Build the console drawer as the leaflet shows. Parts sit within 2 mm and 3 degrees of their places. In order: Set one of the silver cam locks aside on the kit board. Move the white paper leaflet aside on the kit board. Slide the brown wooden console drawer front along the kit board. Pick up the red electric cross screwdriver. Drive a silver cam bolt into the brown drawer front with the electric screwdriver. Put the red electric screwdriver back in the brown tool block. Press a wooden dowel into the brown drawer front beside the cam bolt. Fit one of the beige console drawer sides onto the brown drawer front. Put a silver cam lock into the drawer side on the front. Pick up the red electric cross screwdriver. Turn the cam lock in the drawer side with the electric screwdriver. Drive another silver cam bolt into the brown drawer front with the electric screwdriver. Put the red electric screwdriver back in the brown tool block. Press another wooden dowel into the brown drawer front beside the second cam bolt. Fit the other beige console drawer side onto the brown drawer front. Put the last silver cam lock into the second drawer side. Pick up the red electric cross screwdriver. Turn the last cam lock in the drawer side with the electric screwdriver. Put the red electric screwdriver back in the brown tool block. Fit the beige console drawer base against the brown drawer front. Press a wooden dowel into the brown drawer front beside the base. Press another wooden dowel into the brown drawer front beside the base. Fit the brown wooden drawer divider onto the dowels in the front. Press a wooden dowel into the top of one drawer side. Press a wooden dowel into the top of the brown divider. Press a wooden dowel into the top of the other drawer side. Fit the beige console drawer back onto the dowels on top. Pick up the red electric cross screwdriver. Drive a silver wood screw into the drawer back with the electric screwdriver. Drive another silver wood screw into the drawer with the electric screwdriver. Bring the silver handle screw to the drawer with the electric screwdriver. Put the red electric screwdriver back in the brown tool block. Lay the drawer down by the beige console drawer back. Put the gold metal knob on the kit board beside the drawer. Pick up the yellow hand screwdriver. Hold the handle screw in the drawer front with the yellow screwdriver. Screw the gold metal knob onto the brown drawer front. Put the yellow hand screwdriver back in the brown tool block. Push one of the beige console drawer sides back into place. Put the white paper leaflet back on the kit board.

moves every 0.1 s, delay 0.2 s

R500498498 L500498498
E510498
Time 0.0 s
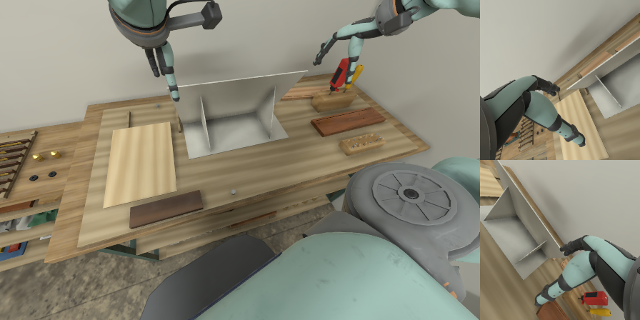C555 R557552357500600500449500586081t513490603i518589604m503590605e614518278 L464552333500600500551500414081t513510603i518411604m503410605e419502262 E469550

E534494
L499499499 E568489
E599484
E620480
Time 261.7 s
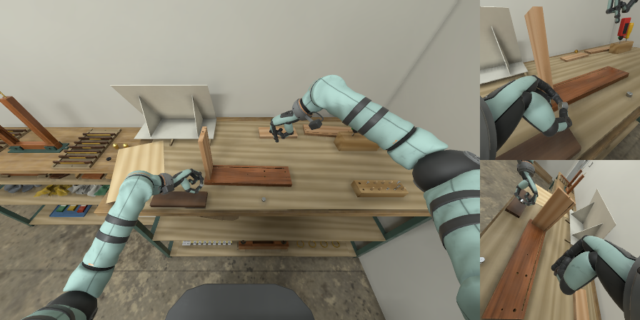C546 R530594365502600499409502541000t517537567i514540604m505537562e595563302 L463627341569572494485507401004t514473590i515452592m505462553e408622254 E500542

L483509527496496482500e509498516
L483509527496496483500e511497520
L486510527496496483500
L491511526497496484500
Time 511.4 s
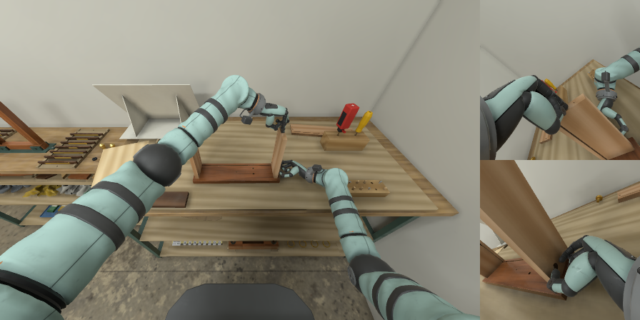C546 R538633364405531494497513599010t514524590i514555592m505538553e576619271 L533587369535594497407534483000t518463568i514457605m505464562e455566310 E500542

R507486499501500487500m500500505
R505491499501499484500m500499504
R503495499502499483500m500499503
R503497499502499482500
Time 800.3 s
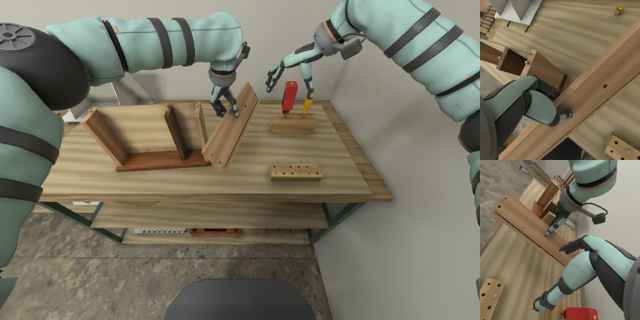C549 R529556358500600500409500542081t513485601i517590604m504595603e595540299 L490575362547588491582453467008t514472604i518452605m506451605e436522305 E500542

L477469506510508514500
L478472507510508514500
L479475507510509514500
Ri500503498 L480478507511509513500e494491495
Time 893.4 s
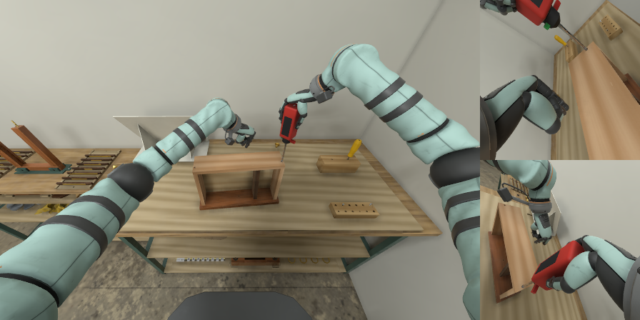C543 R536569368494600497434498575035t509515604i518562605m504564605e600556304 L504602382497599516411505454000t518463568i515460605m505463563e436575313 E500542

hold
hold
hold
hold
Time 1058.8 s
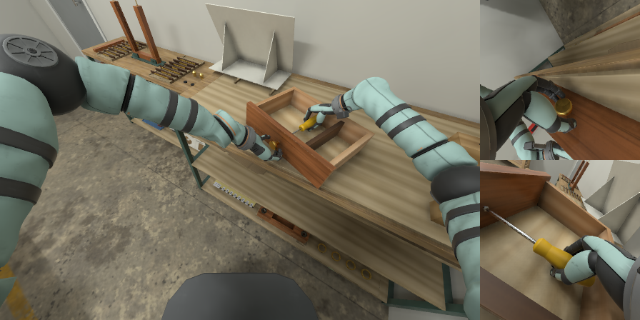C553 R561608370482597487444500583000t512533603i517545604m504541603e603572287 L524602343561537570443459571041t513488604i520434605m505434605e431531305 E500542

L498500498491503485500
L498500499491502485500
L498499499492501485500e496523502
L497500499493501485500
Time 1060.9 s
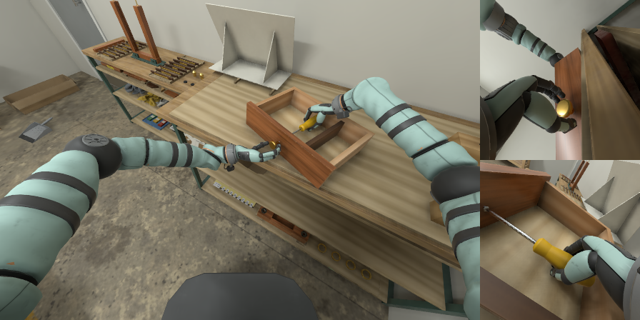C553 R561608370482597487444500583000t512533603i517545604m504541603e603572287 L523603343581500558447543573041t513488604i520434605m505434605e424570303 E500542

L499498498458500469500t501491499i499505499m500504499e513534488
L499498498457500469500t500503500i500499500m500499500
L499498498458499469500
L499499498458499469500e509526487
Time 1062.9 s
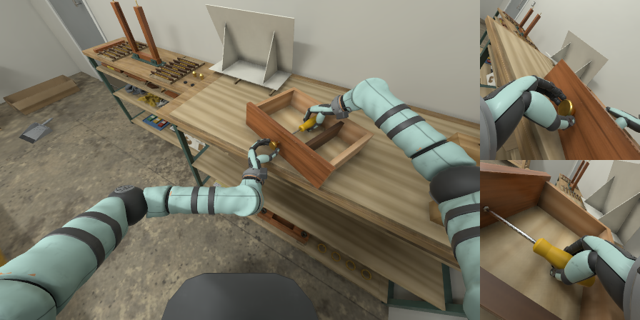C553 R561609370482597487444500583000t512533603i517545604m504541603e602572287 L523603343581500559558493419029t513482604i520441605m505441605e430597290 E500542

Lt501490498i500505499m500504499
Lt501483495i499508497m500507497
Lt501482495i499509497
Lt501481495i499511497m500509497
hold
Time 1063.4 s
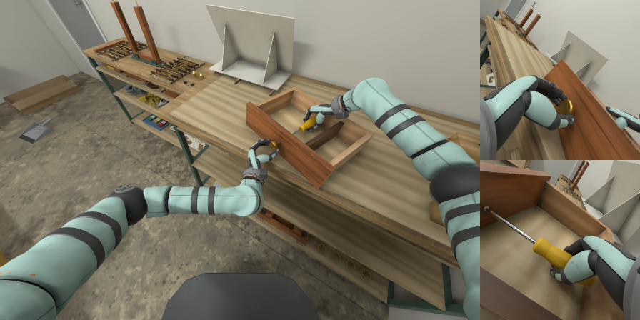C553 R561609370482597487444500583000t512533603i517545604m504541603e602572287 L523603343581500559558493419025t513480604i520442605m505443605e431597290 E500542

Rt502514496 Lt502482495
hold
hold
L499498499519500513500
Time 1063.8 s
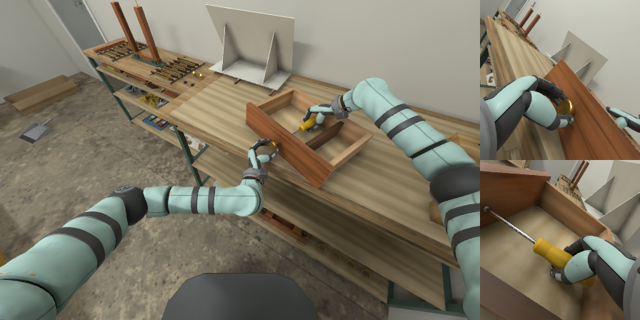C553 R561609370482597487444500583000t512532603i517545604m504541603e602572287 L523603343581500559558493419024t512480604i521443605m506444605e430597290 E500542

L499498499537500527500
Rt504515494 L499499499544500532500e501495504
L499499499544500532500
L499498498544501531500
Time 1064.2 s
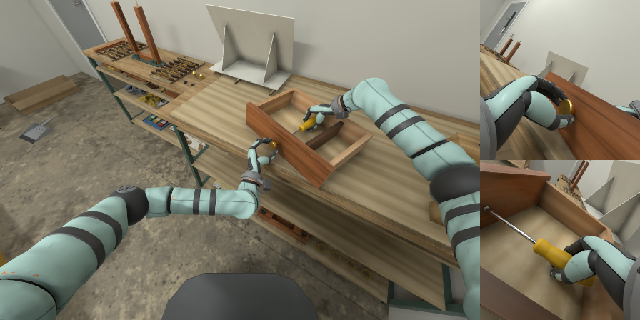C553 R561609370482597487444500583000t511532604i517545604m504541603e602572287 L523603343581500559554537425024t513480604i521443605m506444605e431597290 E500542

L499498498544501532500e499487509
L499499499545500532500
L499499498544500532500e499480512
L499499498544501532500
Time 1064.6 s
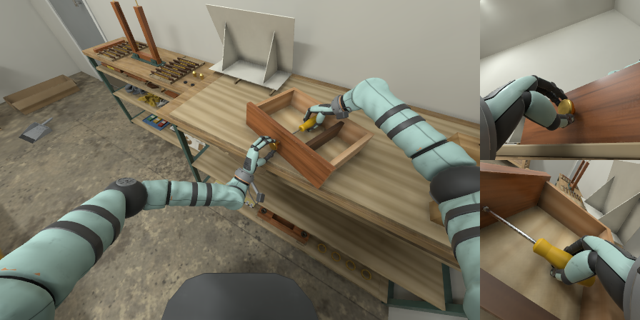C553 R561609370482597487444500583000t512533603i517545604m504541603e603572287 L524603343581500559521594472024t513480604i521443605m506444605e430593293 E500542

L499499499544501532500
L499499499544500532500e494470514
L498499499544500533500
L498499499544500533500t504482495i497511497
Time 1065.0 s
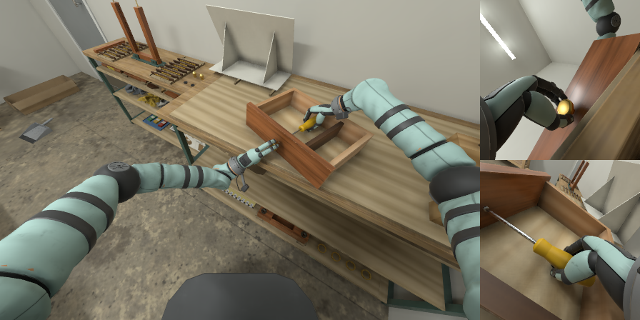C553 R561609370482597487444500583000t512533603i517545604m504541603e603572287 L524603343581499558468584545024t512479604i521443605m505443605e428580300 E500542

L498499499544500532500e493459511
L498499499544500532500
L499499499543500533500
L498498499543500533500
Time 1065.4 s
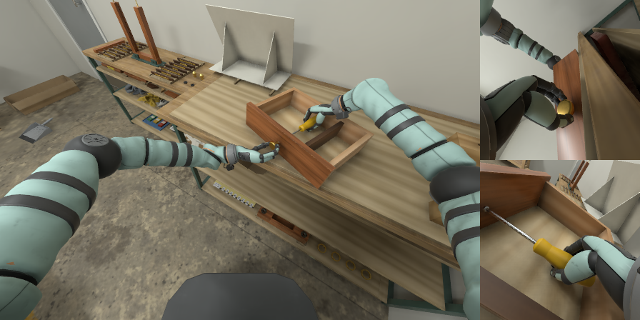C553 R561609370482597487444500583000t512533603i517545604m504541603e602572287 L524603343581499558442515580024t512479604i520442605m505443605e423563304 E500542

L498498499540500530500t504486497i499508498m500507498
L498499499525500519500t501495499i500503499m500502499
Lt499500500i500499500m500499500
L498499499501500501500t500501500i500498500m500498500
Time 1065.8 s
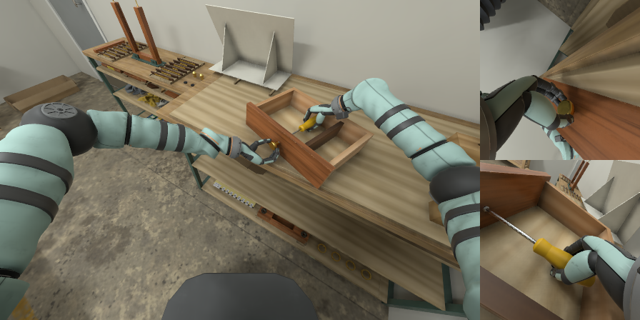C553 R561609370482597487444500583000t512533603i517545604m504541603e602572287 L523603343581500558449452571024t512480604i520443605m505443605e421552305 E500542

Lt501501500i500498500m500498500
L499498499t501502500i500497500m500498500
hold
Lm500499500
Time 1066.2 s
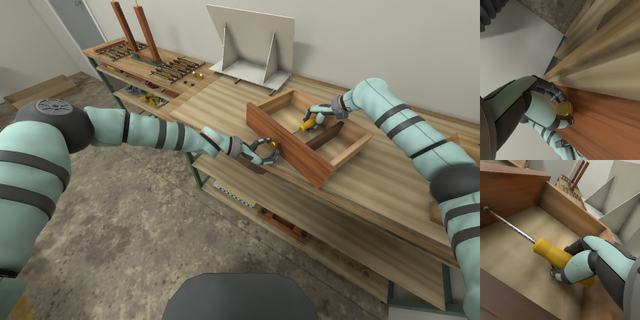C553 R561609370482597487444500583000t512533603i517545604m504541603e603572287 L523604343581501558450448570030t512482604i520440605m505439605e421550305 E500542

L499498498497500497500t500502500i500498500m500498500
L499498498481500486500e506511501
L499498498464500474500
L499498499457500469500t501501500
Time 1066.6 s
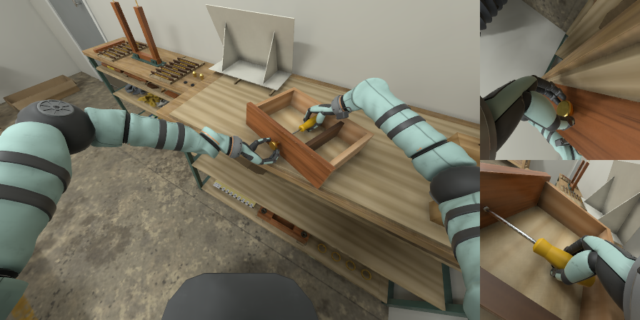C553 R561609370482597487444500583000t512533603i517545604m504541603e603572287 L523603343581500558448455572033t512484604i520438605m505438605e421550305 E500542

L499499499456500468500
L499499499456500467500e511543494
L499498498456499467500
L499498498456499467500
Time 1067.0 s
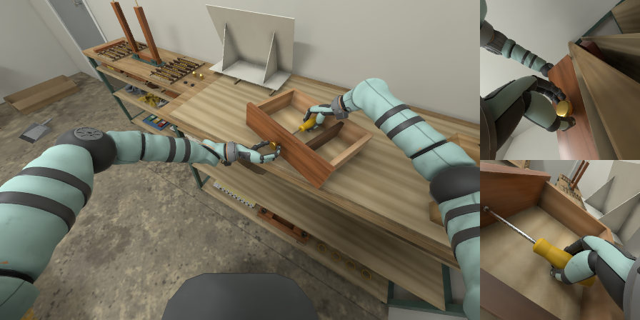C553 R561609370482597487444500583000t512533603i517545604m504541603e603572287 L524604343582501558445531577035t512484604i520437605m505437605e424564304 E500542

L498497498456499467500e512537487
L498498498456499467500
L499498498455500467500
L499499499455500467500e509526487
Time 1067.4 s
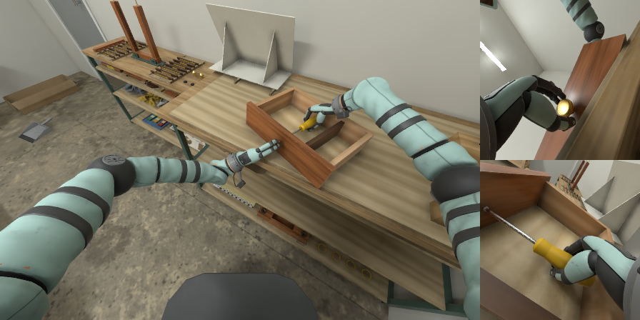C553 R561608370482598487444500583000t512533603i517545604m504541603e603572287 L523603343581501558482595525035t513485604i520437605m505437605e428584298 E500542

L499499499456499468500
L499499498456499468500e506518489
L499498498456499468500
L499498498456499468500e504510493
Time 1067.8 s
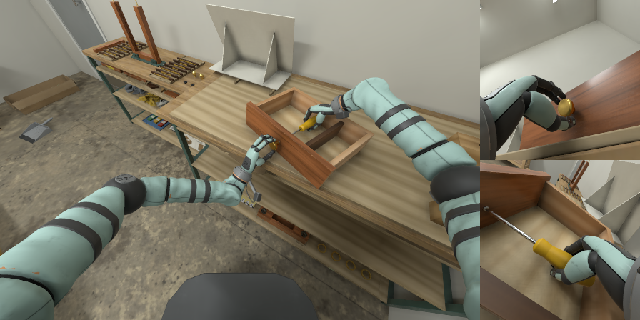C553 R561609370482597487444500583000t512533603i517545604m504541603e603572287 L523603343582500558529587459035t513485604i520437605m505437605e430593293 E500542

L499498499456499468500t500497500i500503500m500503500
L499498499456500468500t500495500i500505500m500505500
L499498498459500470500t500495500i500505500e500502499
L499498498475500482500t500501500i500505500m500505500
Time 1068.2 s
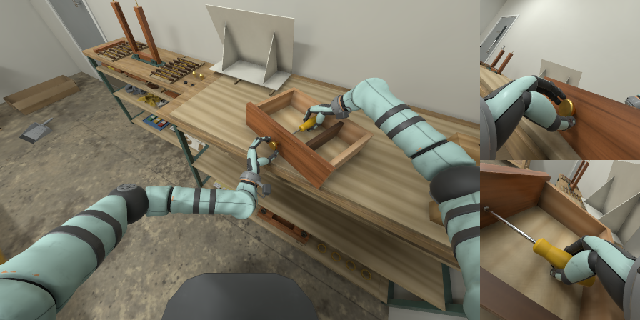C553 R561609370482597487444500583000t512533603i517545604m504541603e602572287 L523604343581500558556531423032t513484604i520438605m505438605e431596291 E500542

L499498499492500494500t501496499i500501499m500501499
L499498499t501489498i499504499m500504499
Lt502481495i499507498m500506497
L499499499503500503500t502481495i499508498m500507497
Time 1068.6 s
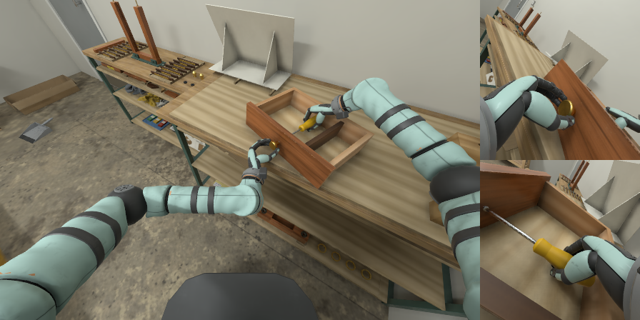C553 R561609370482597487444500583000t512533603i517545604m504541603e602572287 L523603343581499558558493419027t512482604i520442605m505443605e430597290 E500542

L498499499519500514500t502482495i499510498m500508497
L498498499536500526500
L498498499543500531500e502495504
L499498499545500532500
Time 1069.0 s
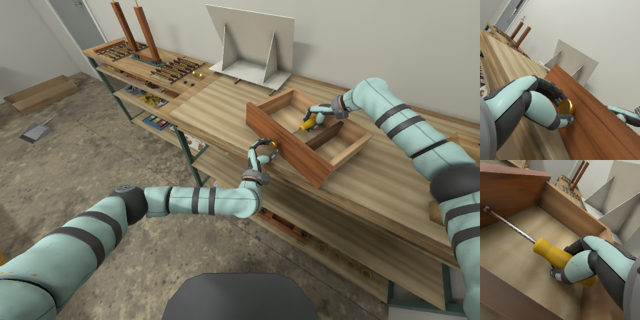C553 R561609370482597487444500583000t512533603i517545604m504541603e602572287 L523603343581500558557517420024t512479604i521442605m505444604e430597290 E500542

L499498499545500531500
L499499498544500531500e500487510
L499499498544501532500
L499498499544501532500
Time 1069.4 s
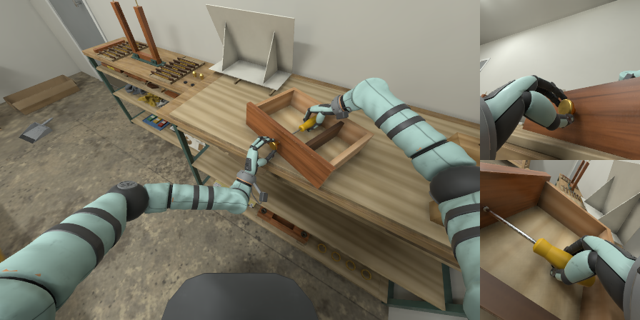C553 R561609370482597487444500583000t512533603i517545604m504541603e602572287 L523603343581500559532584457024t513479604i521442605m505444604e431595292 E500542

L499498499544500532500e497477512
L499499498544500532500
L499499498544501532500
L499499499544501532500e494465514
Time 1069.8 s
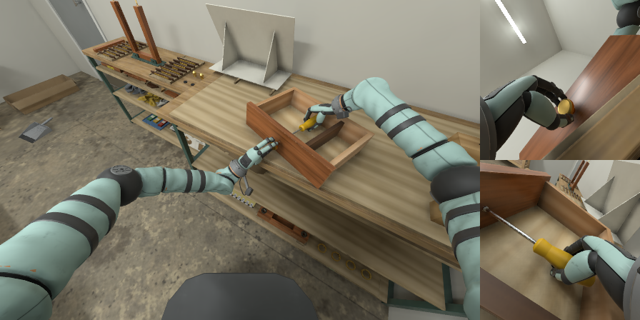C553 R561608370482597487444500583000t512533603i517545604m504541603e603572287 L524603343581500558485596522024t512479604i521442605m505443605e429586297 E500542

L499499499543500532500
L499499499543500532500
L499499499544500532500e494457508
L499499499544500532500
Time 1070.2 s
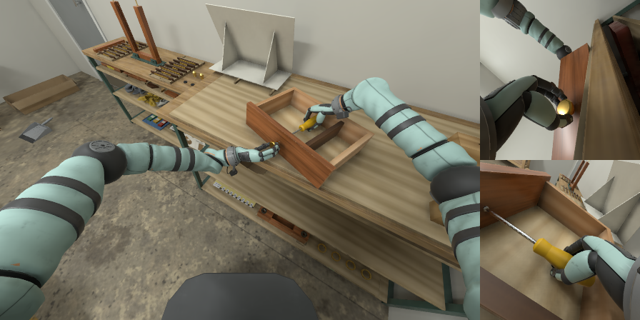C553 R561608370482597487444500583000t512533603i517545604m504541603e603572287 L524603343581500558448545573024t511478604i521442605m505443605e425572302 E500542

L499499499543500532500
L498499499540500530500t504489498i498507499m500505499
L498498499525500519500t502496500i500502500m500502500
Lt501500500i500499500m500499500
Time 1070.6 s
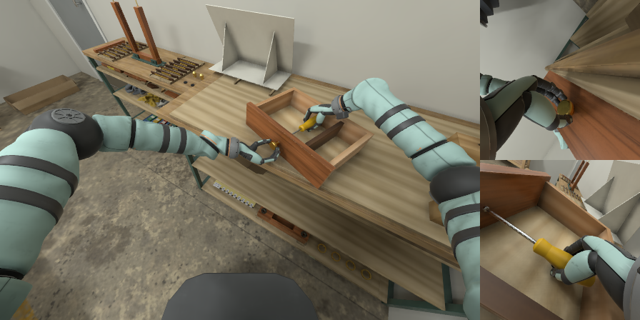C553 R561609370482597487444500583000t512533603i517545604m504541603e602572287 L524603343581500558445465576024t510479604i521442605m505443605e422554305 E500542

L499499499501500501500t500501500i501498500m500499500
Li500498500m500498500
Lt500502500i500497500m500498500
Lt500502500i500497500m500497500
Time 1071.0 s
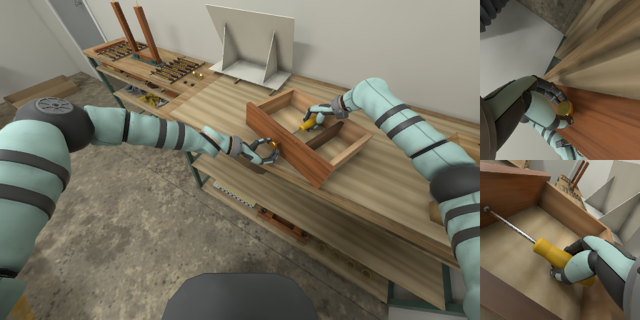C553 R561609370482597487444500583000t512533603i517545604m504541603e602572287 L523603343581500558451448570028t510481604i521440606m505441605e421549305 E500542

Lt501503499m500498499
Lt501502500
Lt502501500
L499498499497499498500t502503501i499498500m501497501
L499498499482499487500e505510501
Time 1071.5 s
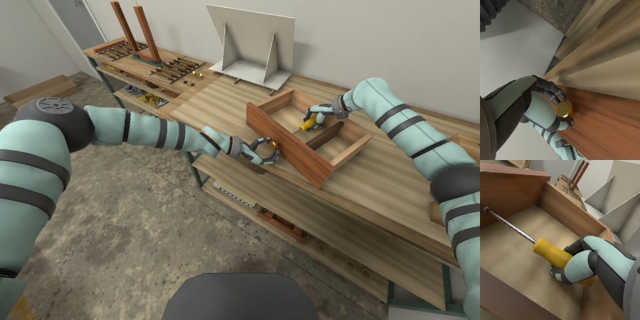C553 R561609370482597487444500583000t512533603i517545604m504541603e603572287 L523603343581500558451448570033t511484604i521437606m505438605e421549305 E500542

L499499498466500475500t501502500
L499498498459500470500m500499500
L498498499457500469500
L498498499457500468500
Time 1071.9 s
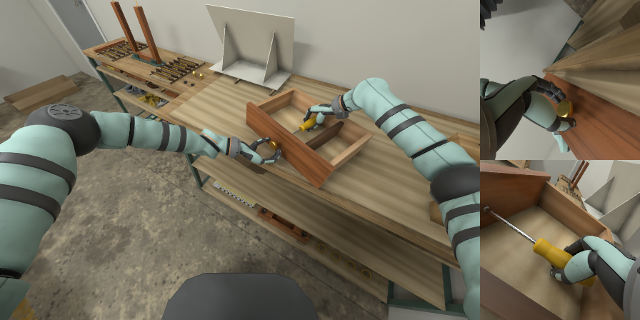C553 R561609370482597487444500583000t512533603i517545604m504541603e603572287 L524603343581501558442488581038t512486605i520436606m506435605e423558305 E500542

L499498498458500468500e512542492
L499499498458499469500
L499499498457499468500
L498498498457499468500e512534487
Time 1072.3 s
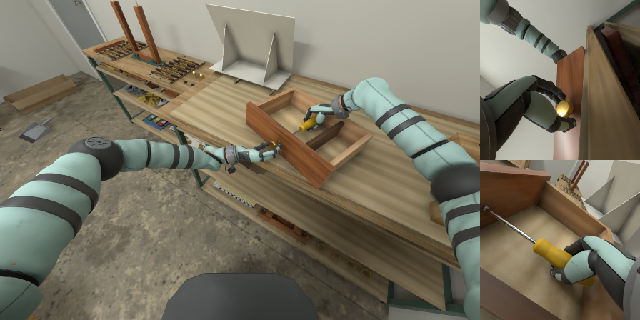C553 R561609370482597487444500583000t512533603i517545604m504541603e603572287 L524603343582501558452555568039t512486604i520435606m505435605e425571302 E500542

L498498499457499468500
L499498499457499468500
L499499498458500469500e507522489
L499499498458500469500
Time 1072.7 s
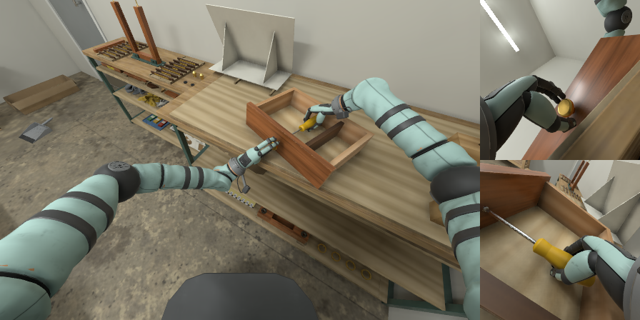C553 R561609370482597487444500583000t512533603i517545604m504541603e603572287 L523603343581501558495600506039t512486604i520435606m505435605e429589296 E500542

L499499498457499469500e505515491
L499498498457499469500
L499498498458500469500t500497500i500504499m500503500
L499498499458500469500t500495500i500507499m500505500e502505496
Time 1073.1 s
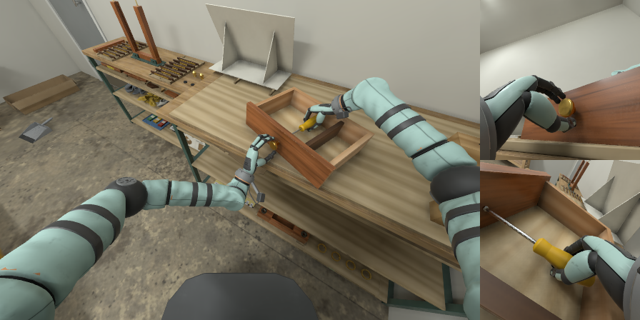C553 R561609370482597487444500583000t512533603i517545604m504541603e603572287 L523603343581500558534581452039t512486604i520435606m505435605e431594292 E500542

L499498499460499471500i500506500m500505500
L500498498469499479500t500496500i500504500m500505500
L499498498481500487500t500501500i500504500m500505500
L499498499491500493500t500498500i500502500m500501500
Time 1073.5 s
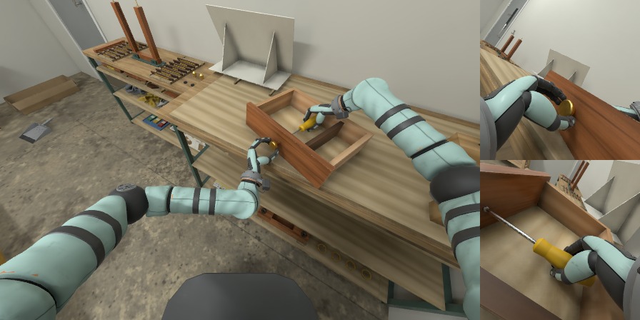C553 R561609370482597487444500583000t512533603i517545604m504541603e602572287 L523603343581499558558515420030t513483604i520441605m505439605e431597290 E500542

Lt501491499i499505499m500503499
Lt502484496i499506498m500505497
Lt502484496i499507498
L499499499504500503500t502483496i499510498m500507498e501497503
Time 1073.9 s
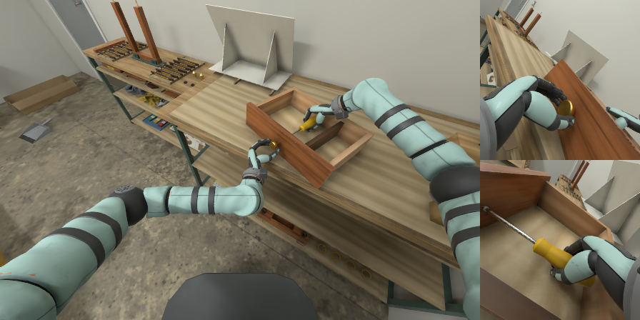C553 R561609370482597487444500583000t512533603i517545604m504541603e602572287 L523603343581500559558493419027t512482605i520442606m505442605e431597290 E500542

L498498499519500514500t501487497i499509498m500506499
Rt503513496 L498498500535500525500t501488497m500505499
L499498499543500530500t501486497e502495504
L499498499545500532500t501484496i499510498m500506498
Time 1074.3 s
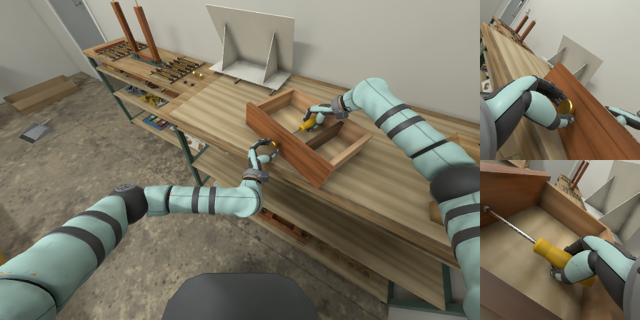C553 R561609370482597487444500583000t512533603i517545604m504541603e602572287 L523603343581500559558508419024t513480604i520442605m505444605e431597290 E500542

L499499499545501532500t501482495i498511497
L499499498544501532500t502481495m499507498e499487508
L499499498544500532500
L499499499545500532500t502482495m500508497
